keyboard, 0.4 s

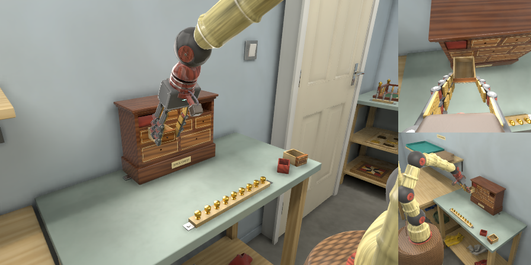R -91 267 707, -28 87 41, 81 -1 59, 56. Base. Camera 462, 0 35 94, 100 0 0

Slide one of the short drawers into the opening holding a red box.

> a12 r19 w3 q3 x11
